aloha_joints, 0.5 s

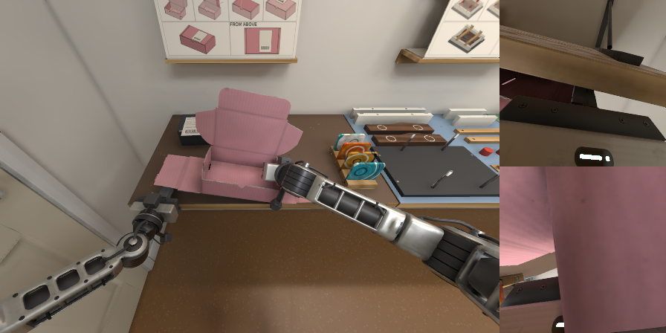R joints 37 29 -63 101 5 -63 72, 536 -80 23, 75 13 -64, -2 98 19, 2. L joints 1 48 -44 105 -68 -39 111, 476 243 21, 99 -9 -12, 9 100 0, 0. Torso joints 468. Base. Head 0 47. Camera 119 0 481, 68 0 -73, 0 -100 0
[0.010, 0.840, -0.769, 1.838, -1.183, -0.672, 1.943, 0.00, 0.650, 0.498, -1.102, 1.755, 0.082, -1.095, 1.262, 0.02, 0.468, 0.000, 0.000, 0.000, 0.000, 0.820]

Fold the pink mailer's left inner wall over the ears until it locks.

[0.039, 0.824, -0.767, 1.810, -1.160, -0.650, 1.928, 0.00, 0.639, 0.496, -1.105, 1.742, 0.050, -1.071, 1.276, 0.00, 0.468, 0.000, 0.000, 0.000, -0.002, 0.819]
